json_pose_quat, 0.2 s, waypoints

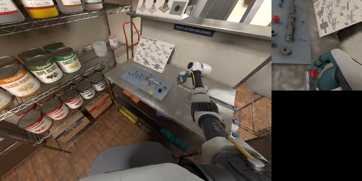R 595 -478 967, -3 -2 -100, 97 22 -3, 13, tips 15 32 124, 24 60 126, 6 60 125, -10 43 56, -22 42 51. Base. Camera 70 -13 1525, 65 -8 -75, -13 -99 0
{"arm": {"position": [0.595, -0.478, 0.967], "rotation": [0.004, -0.622, -0.782, 0.015], "gripper": 0.013, "thumb": [0.015, 0.032, 0.124], "index": [0.024, 0.060, 0.126], "middle": [0.006, 0.060, 0.125], "ring": [-0.010, 0.043, 0.056], "little": [-0.022, 0.042, 0.051]}, "base": [0.000, 0.000, 0.000]}

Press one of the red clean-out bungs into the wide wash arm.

{"arm": {"position": [0.595, -0.479, 0.973], "rotation": [0.005, -0.623, -0.782, -0.003], "gripper": 0.000, "thumb": [0.018, 0.048, 0.120], "index": [0.022, 0.048, 0.122], "middle": [0.006, 0.055, 0.123], "ring": [-0.010, 0.042, 0.056], "little": [-0.021, 0.041, 0.051]}}
